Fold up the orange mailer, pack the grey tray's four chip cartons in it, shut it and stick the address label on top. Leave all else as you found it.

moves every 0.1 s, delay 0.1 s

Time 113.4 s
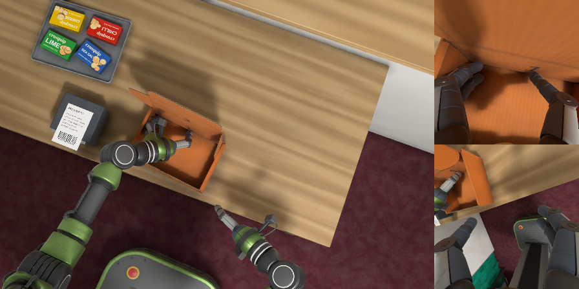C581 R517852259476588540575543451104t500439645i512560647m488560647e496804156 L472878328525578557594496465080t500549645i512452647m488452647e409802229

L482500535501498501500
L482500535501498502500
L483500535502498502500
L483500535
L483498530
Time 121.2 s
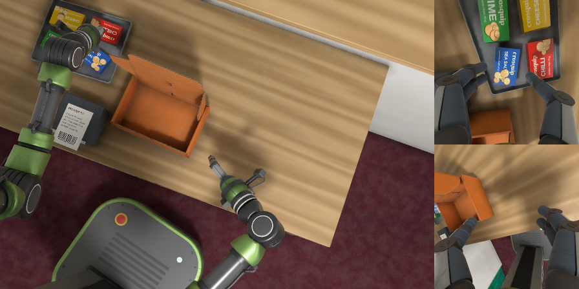C581 R511852290485588545568542440104t500439645i512560647m488560647e471804193 L414865379483598513560500580066t500542645i512459647m488459647e389804275

L499534499
L500525499t500496500i500504500m500504500
L500515499t500495500i500505500m500505500
Lt500495500i500505500m500505500
Lt500495500i500505500m500505500
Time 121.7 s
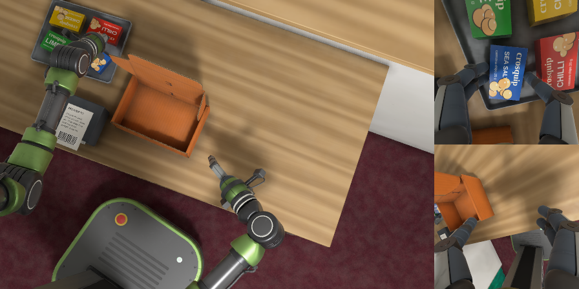C581 R511851290485588545568542440104t500439645i512560647m488560647e471804193 L414878379483598512560500580059t500538645i512463647m488463647e390803277

Lt500499500i500501500m500501500
Lt500496500i500503500m500503500
L499497499t500494499i500504499m500504499
L500488499
L500476499t500494499i500505499m500505499
L500461498
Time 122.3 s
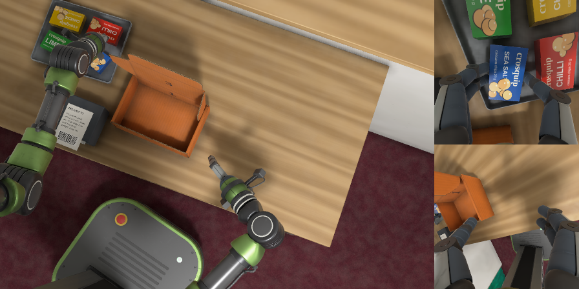C581 R511851290485588545568542440104t500439645i512560647m488560647e471804193 L414876379483598513560500580052t500535645i512465646m488465646e390803277

L499452496500502500500
L496457491500511500500
L494470485500521500500
L492484480499530500500
L492491477500534500500
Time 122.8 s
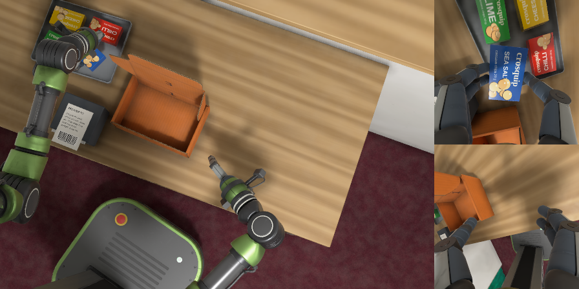C581 R511851290485588545568542440104t500439645i512560647m488560647e471804193 L413861376485598515571500570052t500535645i512466646m488465646e388804272

L492494476500536500500
L492495476500536500500
L492495476500536500500
L492495476500536500500
L492495476500535500500
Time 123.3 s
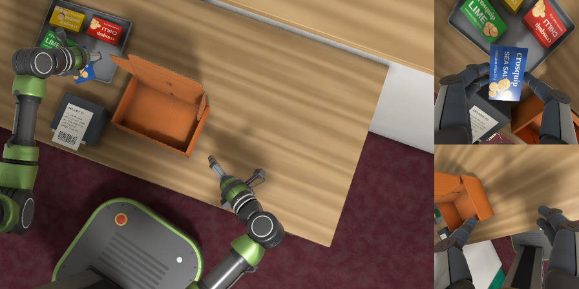C581 R511851290485588545568542440104t500439645i512560647m488560647e471804193 L410858366494598520597500525052t500535645i512466646m488465646e386805265

L492496476500535500500
L492495477500535500500
L495496476499535500500
L508496475499529500500
L524497473499521500500
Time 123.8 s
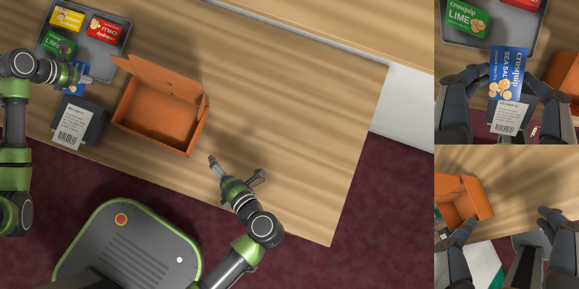C581 R511851290485588545568542440104t500439645i512560647m488560647e471804193 L407857356505598521597500474052t500535645i512466646m488465646e386805263

L544498471500512500500
L559499470
L568499469
L572499468
L572499468
